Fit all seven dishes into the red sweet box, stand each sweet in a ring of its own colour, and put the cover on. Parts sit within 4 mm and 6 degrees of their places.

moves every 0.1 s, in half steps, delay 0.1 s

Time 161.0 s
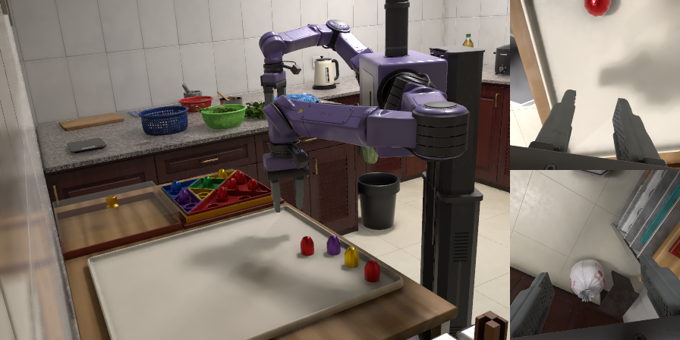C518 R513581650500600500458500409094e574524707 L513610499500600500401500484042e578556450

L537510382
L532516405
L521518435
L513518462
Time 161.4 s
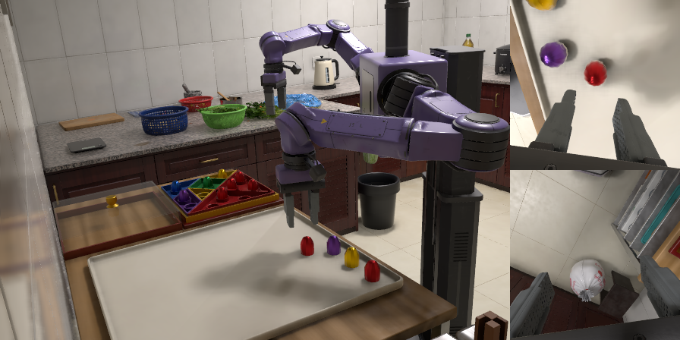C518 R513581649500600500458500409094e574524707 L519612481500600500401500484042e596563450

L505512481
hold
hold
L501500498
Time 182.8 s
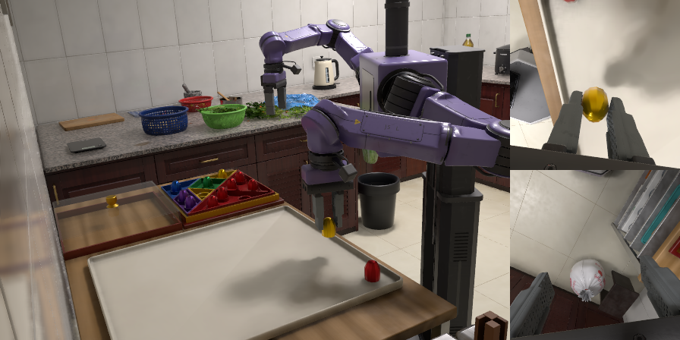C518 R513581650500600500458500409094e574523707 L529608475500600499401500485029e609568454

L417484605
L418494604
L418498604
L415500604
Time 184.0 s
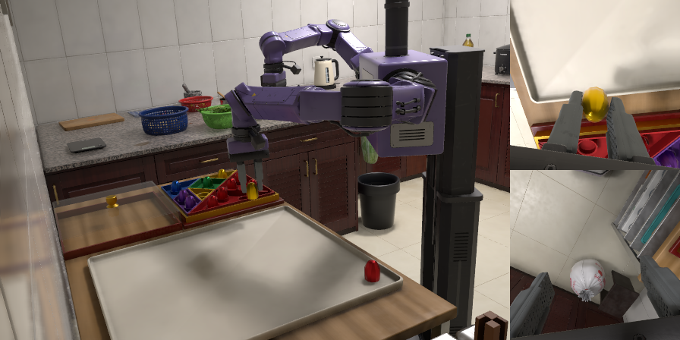C518 R513581650500600500458500409094e574523707 L489604524501600500401501485029e546544463

L417500602e412494596
L414498603500500503500
L415500601
L415500601
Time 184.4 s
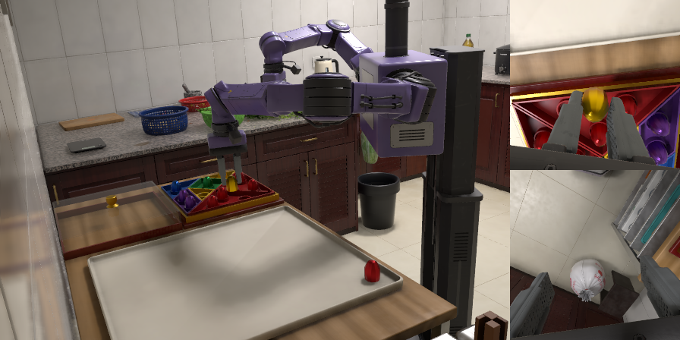C518 R512581650500600500458500409094e574524707 L475604540501600500401501485029e531542478

L416504600
L421514593e449518616
L427522583e461526607
L442532567e471530592
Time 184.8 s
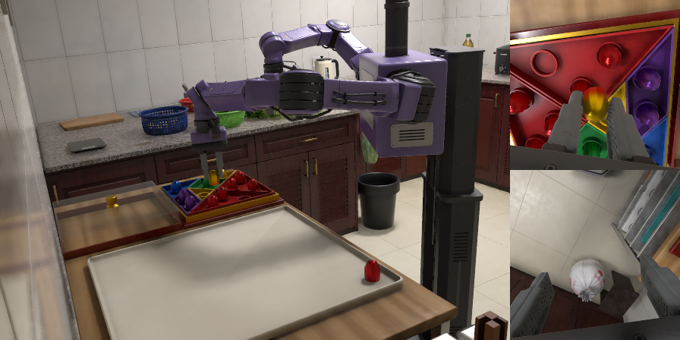C518 R513581650500600500458500409094e574523707 L462605556501600500401501485029e521543497

L454536548e481528572
L469534529e488524547
L482528514e494522523
L490516503e496510512
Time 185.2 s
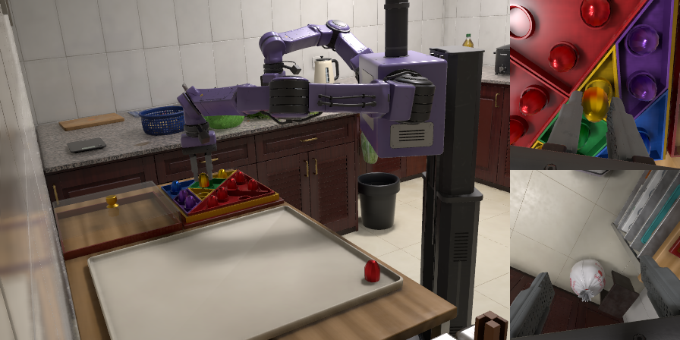C518 R512582650500600500458500409094e574524707 L454610566501600500401501485029e516547510

L496508499e500508500
hold
hold
hold
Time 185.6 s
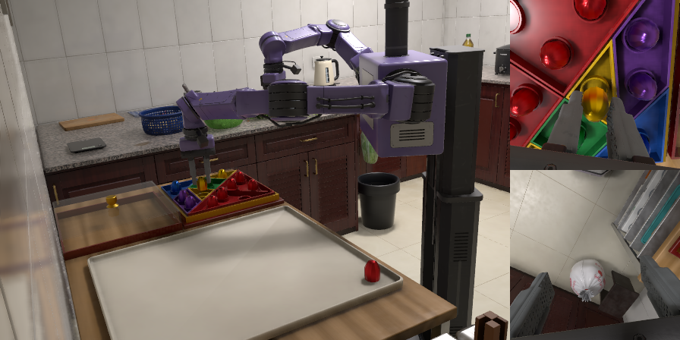C518 R512581650500600500458500409094e574523707 L453612566500600500401500485029e516549511

hold
L501506498
L501514498
L501524498
L500528500
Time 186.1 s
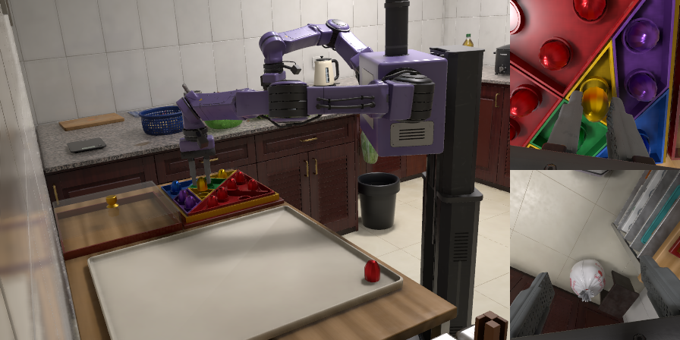C518 R513582650500600500458500409094e574523707 L453613566500600500401500485029e516549511

L500528500
L500526500
L500518500
L500512500
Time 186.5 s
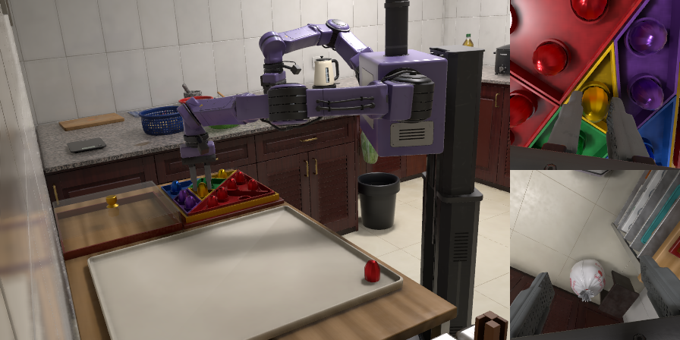C518 R512582650500600500458500409094e574523707 L453618566500600500401500485029e516551511

L500506500
L500504500500500500510
L500502500500500500508
hold
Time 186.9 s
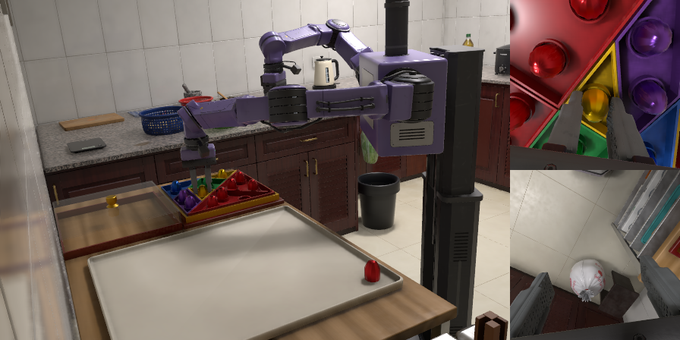C518 R513581650500600500458500409094e574523707 L453619566500600500401500485036e516552512

hold
L500498500
L500488500
L500476500
L502462497
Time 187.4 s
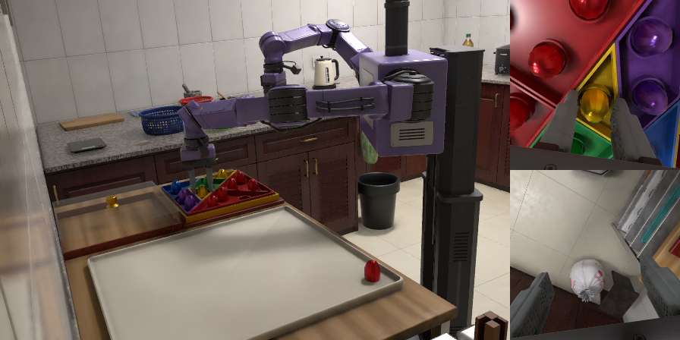C518 R512582650500600500458500409094e574523707 L453619566500600500401500485037e516552512

L506452492
L517454478
L532462459
L553476433e526480406
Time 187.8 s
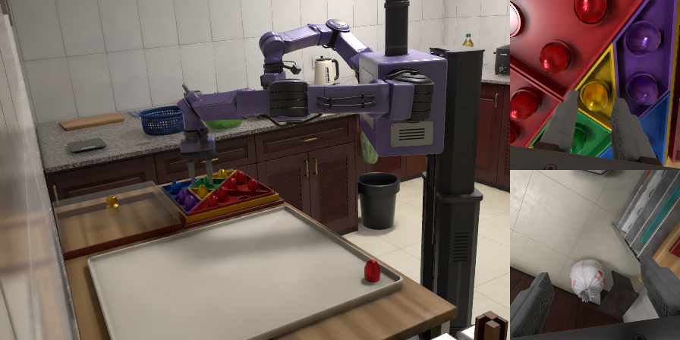C518 R512582650500600500458500409094e574523707 L454613565500600500401500485037e516548510

L569488409e539484383
L583496392e553492368
L588498386498500499505e566492368
L592500384e575498373
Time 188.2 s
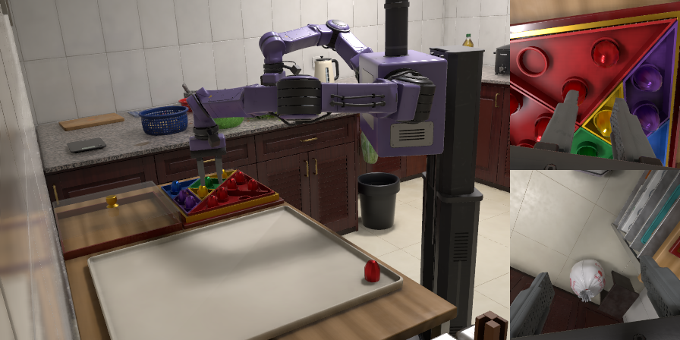C518 R512582650500600500458500409094e574524707 L463610553499600500401499485037e522545493

L592500384e585500379
L593500382500500497500e591510388
L593500382
L593500382
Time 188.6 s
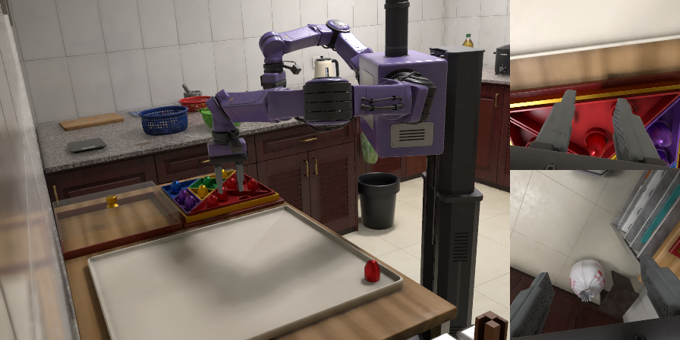C518 R512582650500600500458500409094e574524707 L478610535499600500401499485042e535545473

L592502384
L592500384
L592502384
L592500384
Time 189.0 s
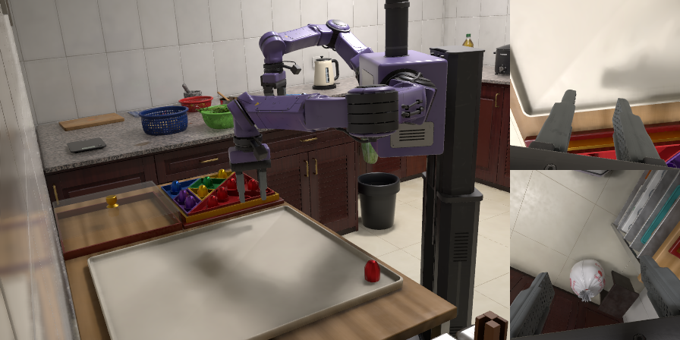C518 R513581650500600500458500409094e574524707 L493610516499600500401499485042e554548458

L593502382
L590500383
L590500383
L590500383
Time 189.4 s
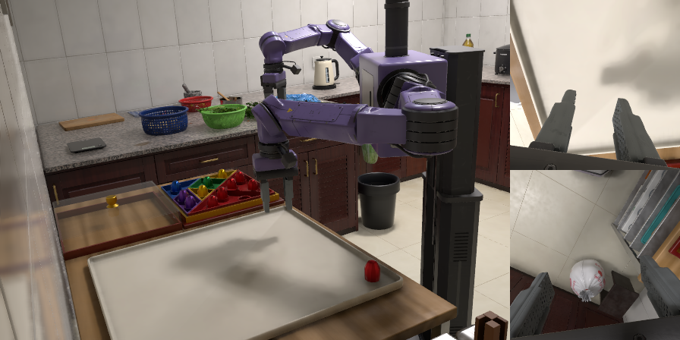C518 R513581650500600500458500409094e574524707 L507609498499600501401499485042e577556450

L593502382e651548509
L591502381e641544522
L593500379
L591500381
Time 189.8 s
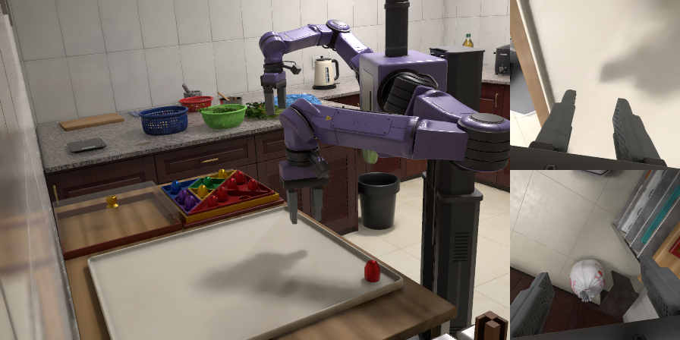C518 R513582650500600500458500409094e574524707 L522610480499600501401499485042e601564451

L591500381
L588504386
L583506392
L572514409
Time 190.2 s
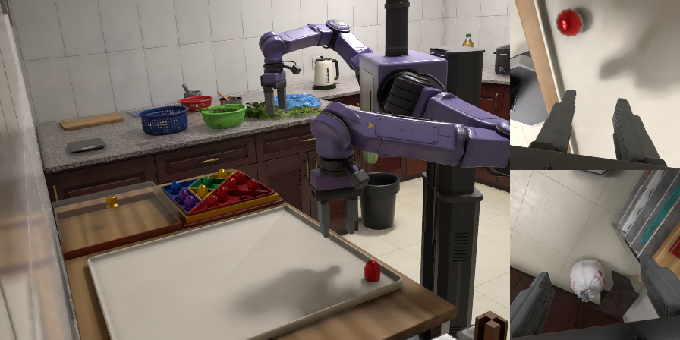C518 R513581650500600500458500409094e574523707 L536609461499600500401500485042e619570458

L558520426
L540522450
L524520470
L511514486
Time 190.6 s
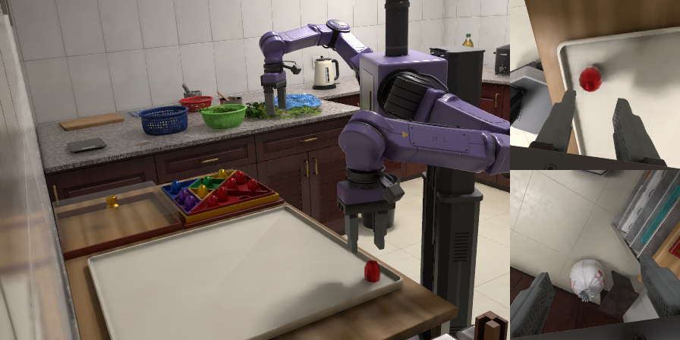C518 R513581650500600500458500409094e574523707 L546612449500600500401500485042e627575464

hold
hold
hold
hold
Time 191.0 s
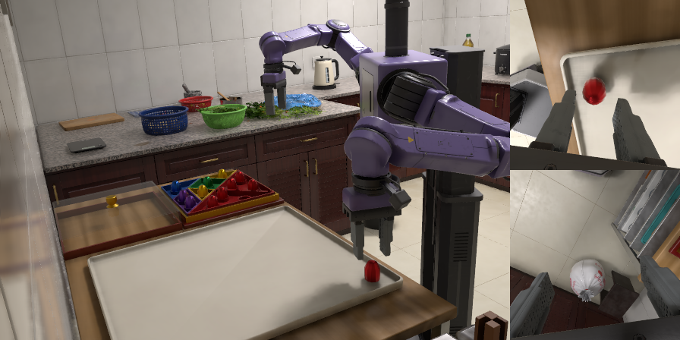C518 R513581650500600500458500409094e574523707 L548614447500600500401500485042e628576465

L500506500
L500512500e501518506
L501524498e501524508
L501532498
L501534498
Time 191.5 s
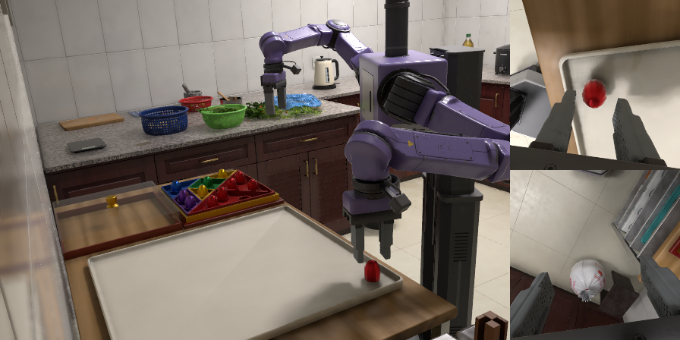C518 R513582650500600500458500409094e574524707 L548616447500600500401500485042e628578465

L502530501
L502524501
L499516502
hold
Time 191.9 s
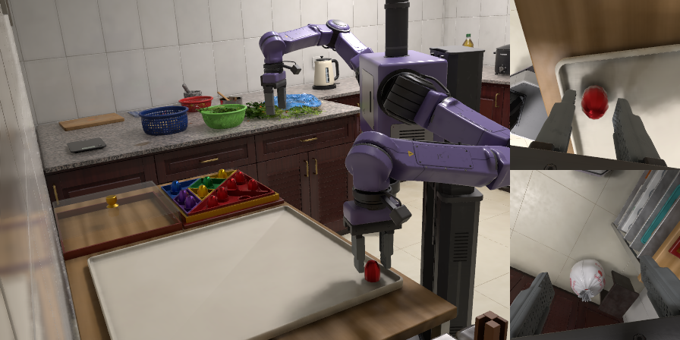C518 R513581650500600500458500409094e574524707 L548621447500600500401500485042e628580467

L500504500
hold
L500500500499500502483
hold
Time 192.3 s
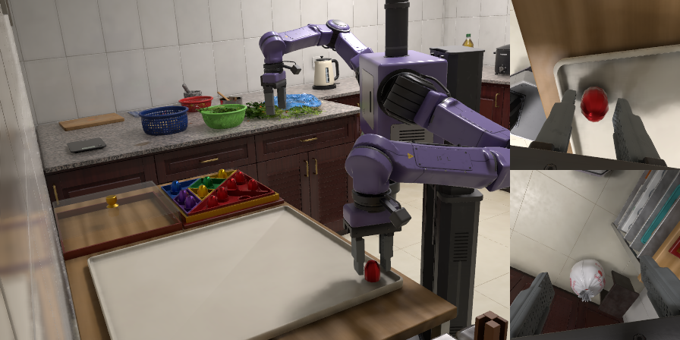C518 R513581650500600500458500409094e574524707 L548622447500600500401500485040e628581467

hold
hold
L500498500
L498488506
L492476517
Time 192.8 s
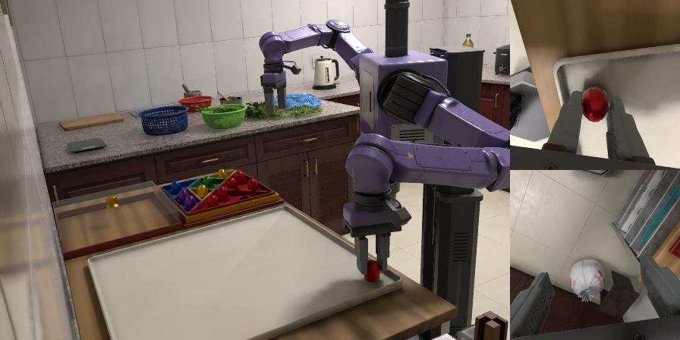C518 R513581650500600500458500409094e574524707 L548622447500600499401499485029e628581467

L477460543
L461450569
L444450596e455456457
L434460613
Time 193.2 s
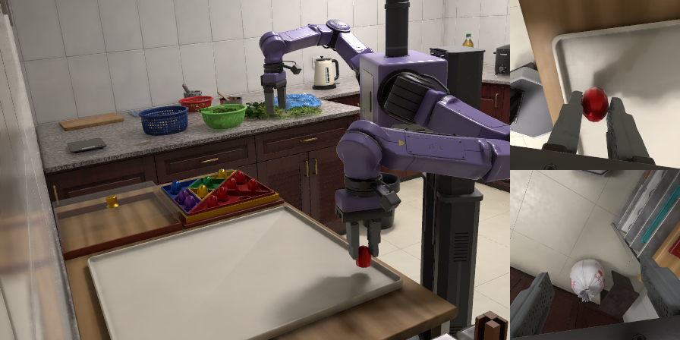C518 R513581649500600500458500409094e574524707 L544615454499600499401499485029e627577464

L428474624
L426488630
L426496633503500500500
L426500633
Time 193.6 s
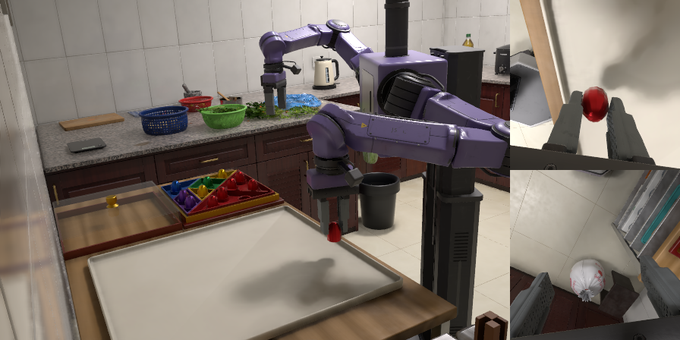C518 R513581650500600500458500409094e574524707 L532611473500600499401500485029e615570456

L426500633
L424500631
L424500631
L424500631
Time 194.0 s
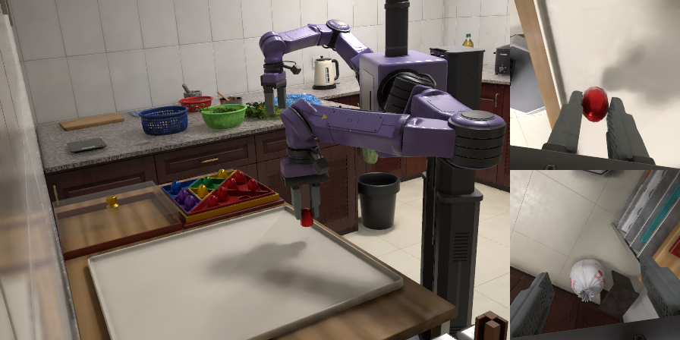C518 R513581650500600500458500409094e574524707 L520611494500600499401500485029e594562450

L424500631
L423500633
L423498633
L423500633
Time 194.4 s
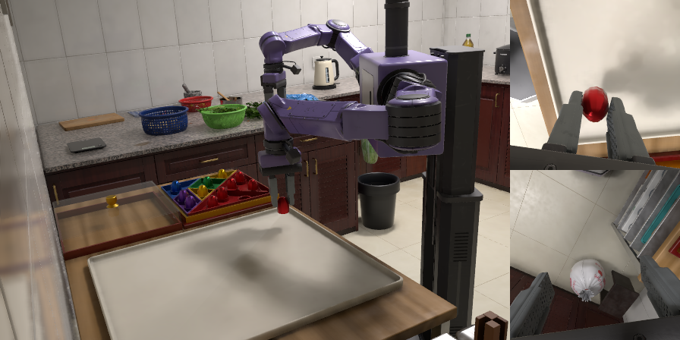C518 R513581649500600500458500409094e574524707 L507611514500600499401500485029e567552452

L423498633
L423500630e374470594
L425498627
L429500619
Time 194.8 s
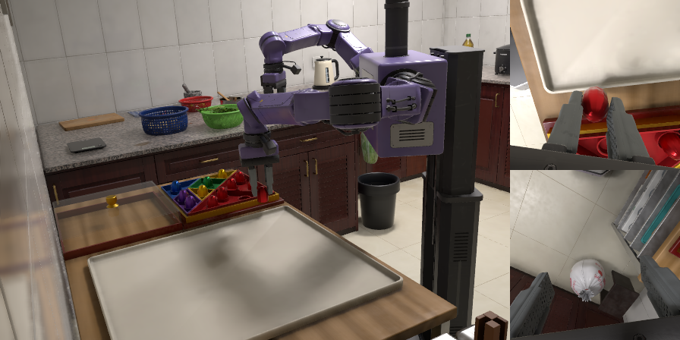C518 R512581650500600500458500409094e574523707 L495611535501600499401501485029e544545465

L438502604
L450506583
L465508557
L478506534
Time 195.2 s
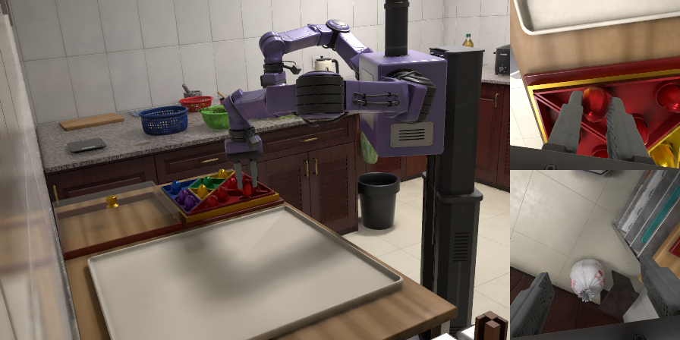C518 R512582650500600500458500409094e574523707 L486612551501600500401501485029e530542480

hold
hold
L497500500
hold
hold
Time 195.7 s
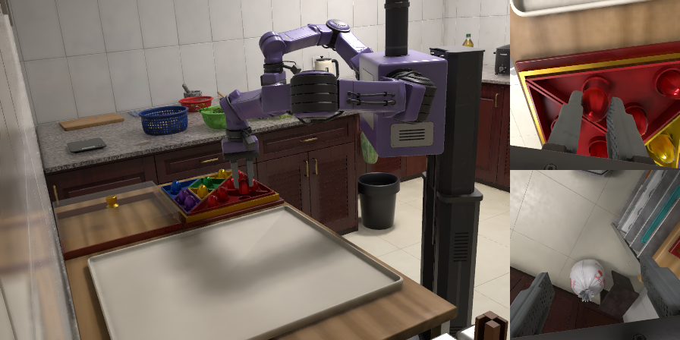C518 R513581650500600500458500409094e574523707 L484613554500600500401500485029e527542484

L498506499
L497514498
L497522498e496516502
L498528499e496518502
L498528499e496518502
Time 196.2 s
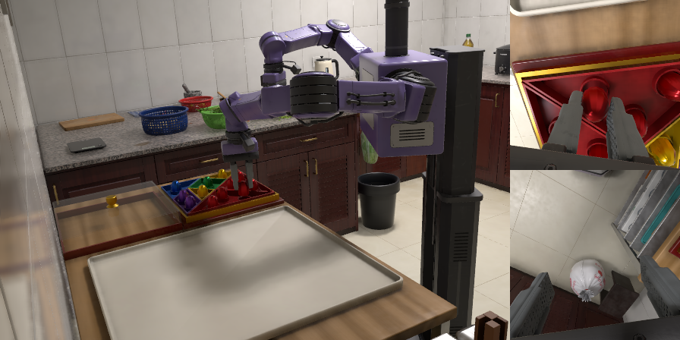C518 R513581650500600500458500409094e574523707 L483615554500600500401500485029e527543484

L500524500e497514500
L501518498
L500512500
hold
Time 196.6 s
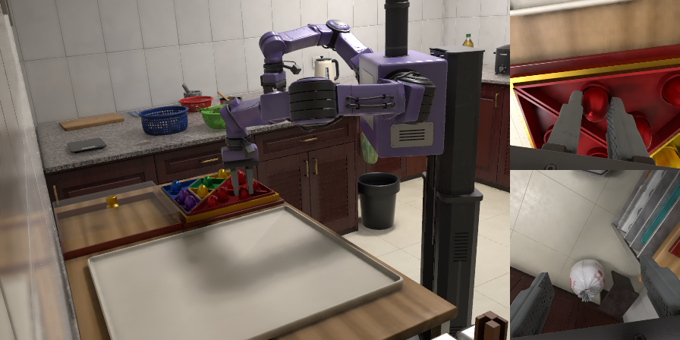C518 R512581650500600500458500409094e574524707 L483619554500600500401500485029e527546484

L500502500500500500510
L500500500500500500508
hold
hold
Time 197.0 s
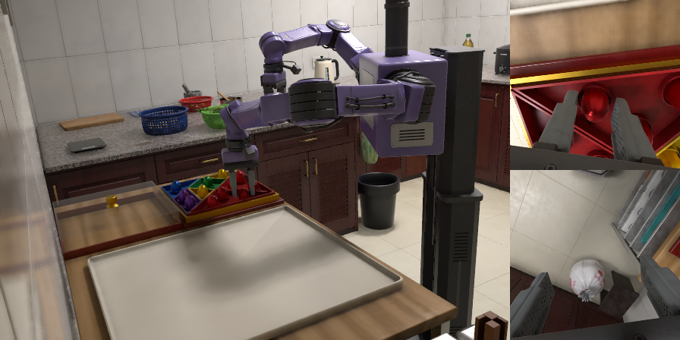C518 R513582650500600500458500409094e574524707 L483619554500600500401500485037e527546484

L500498500
L501490498
L501478498
L500458500
L500442500
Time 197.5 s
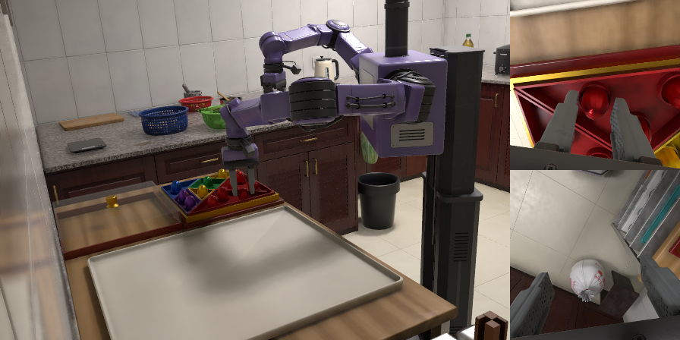C518 R512582650500600500458500409094e574524707 L483618553500600500401500485037e527545484

L502430501e508472496
L502428501
L502438501
L500452500
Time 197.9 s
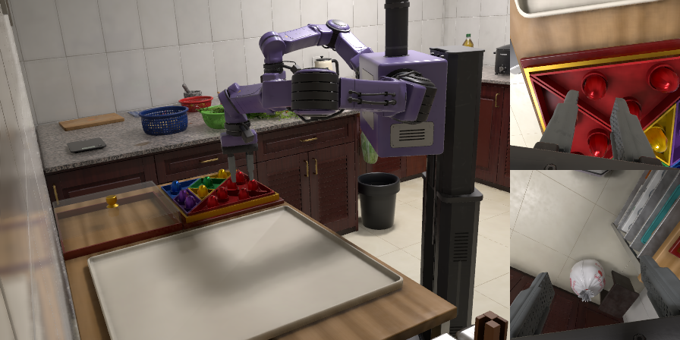C518 R513581650500600500458500409094e574524707 L483607554500600500401500485037e528541483

L500470500
hold
hold
hold
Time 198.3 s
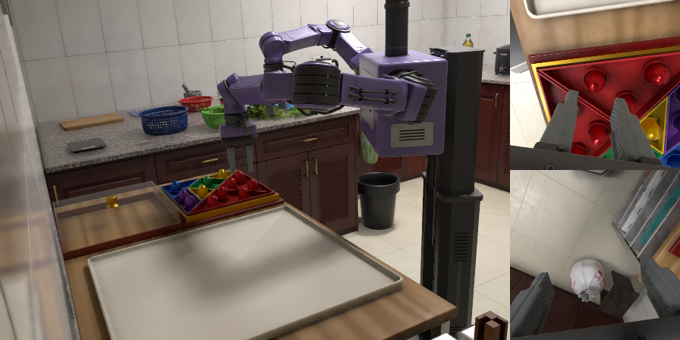C518 R513582650500600500458500409094e574524707 L483602554500600500401500485037e529538483

hold
B500500499
B504500491
B511500477
B518499459
R496504505 L493502505 B524499446
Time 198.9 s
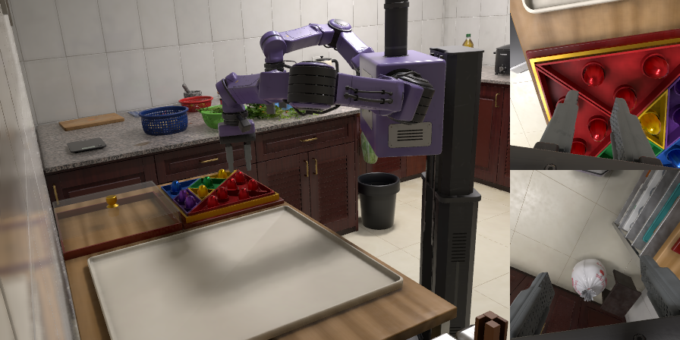C518 R513581652500600500456500410094e575523708 L481602557499600500401499488037e524538486

B528498437
L499500504 B530498433
B530498432
B528498437
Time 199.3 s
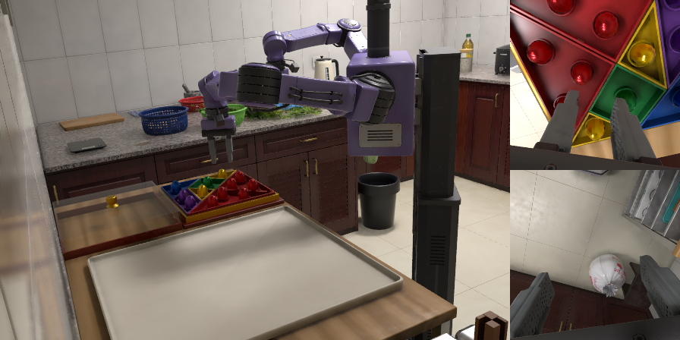C518 R516582670500600500440500420094e588524714 L467602583500600500400500506037e496538505

R502498501 B524499445
B519499459
R501498498 B512499474
B505500489
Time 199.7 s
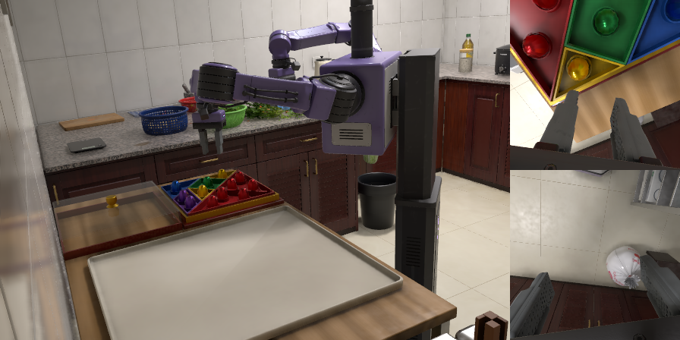C518 R521582687500600500428500431094e599524717 L458602608500600500403500522037e475538526

R501498493 L502498494
hold
hold
hold
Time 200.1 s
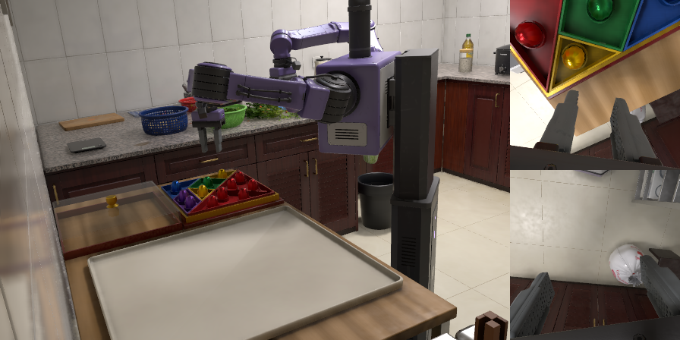C518 R522581687500600500427500432094e600524717 L458602610500600500403500524037e473538528

hold
hold
hold
L497492495500498500509
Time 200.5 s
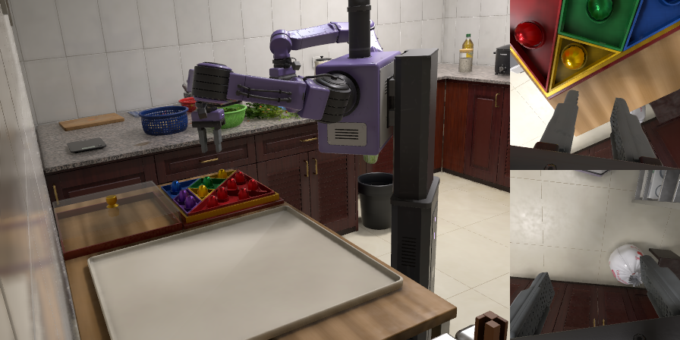C518 R521582688500600500427500432094e600524717 L458602610500600500403500524037e473538528

L488482486500496500500
L472472468500490500500
L453466447500486500500
L433472424500480500500e513500444
